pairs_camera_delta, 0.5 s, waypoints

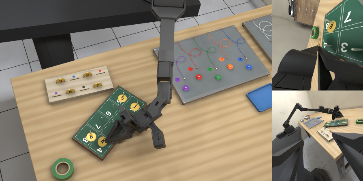R -470 -169 993, 97 18 18, -8 89 -45, 66. L -79 147 972, -79 61 5, 29 30 91, 1. Camera 960, 5 -53 -84

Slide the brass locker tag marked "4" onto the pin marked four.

R: position x=+0 y=+0 z=+0 rotation rx=-0.1 ry=-0.1 rz=+0.1 | L: position x=+2 y=+6 z=+4 grip=-1
